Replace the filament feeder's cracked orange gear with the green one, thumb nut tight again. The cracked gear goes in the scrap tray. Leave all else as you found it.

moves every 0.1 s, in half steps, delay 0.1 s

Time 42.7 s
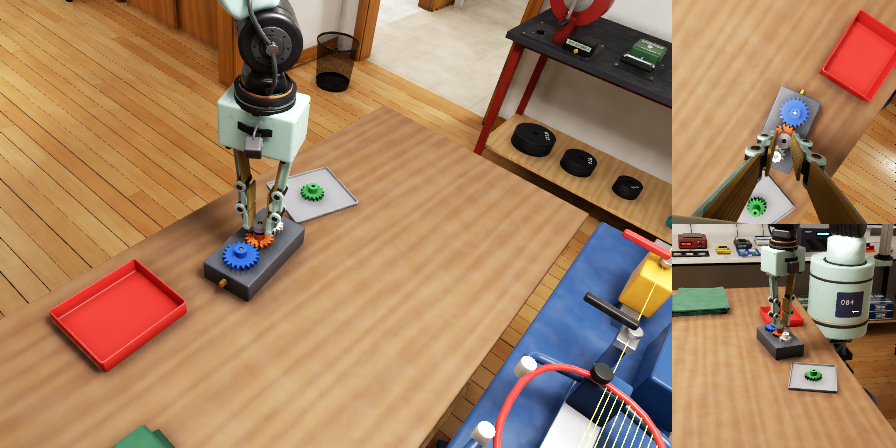C543 R487656419500600500402500519027e425472407

R500496500500422500500
R500494500500422500500
R500494500498422500500
R500492500500422500500
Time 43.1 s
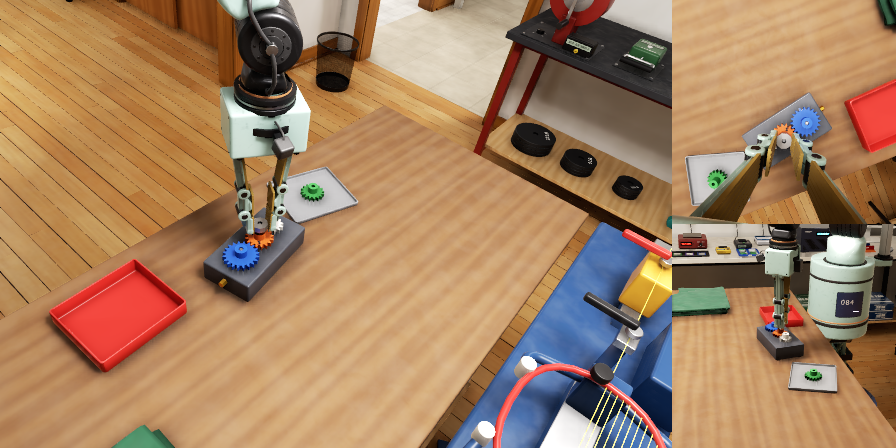C543 R487656419500600500405500468027e425472407

R500492500500422500500
R500490500500424500500
R500498500500448500500
R500500498500478500500
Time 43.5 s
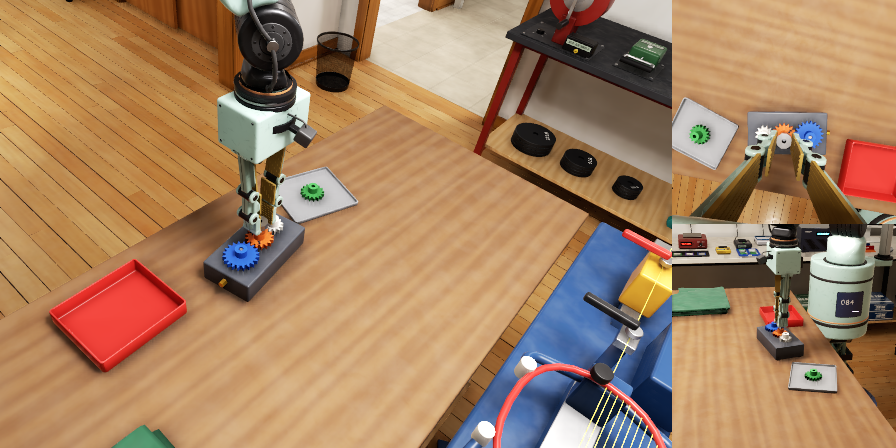C543 R487655419500600500445500417027e424471406

R500500500
hold
R500498500
R500486500
